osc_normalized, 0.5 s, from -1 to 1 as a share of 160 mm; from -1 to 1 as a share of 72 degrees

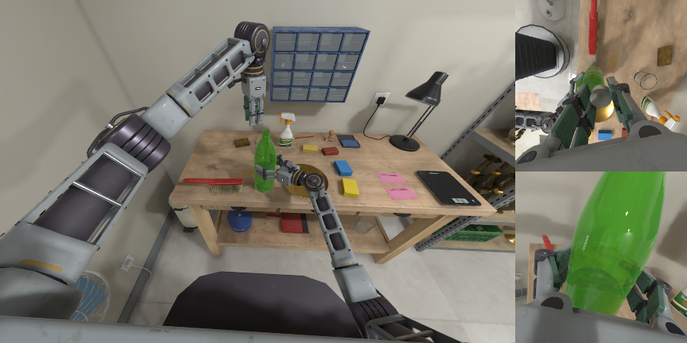R 674 -4 154, 59 80 -10, 81 -59 0, 90. L 696 45 363, 4 0 -100, 90 43 3, 30. Camera 108 2 668, 71 3 -71, 5 -100 0

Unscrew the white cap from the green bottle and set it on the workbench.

[0.004, 0.000, 0.000, -0.003, 0.002, 0.000, -1.00, 0.254, 0.605, -0.266, 0.007, -0.053, -0.119, 1.00]
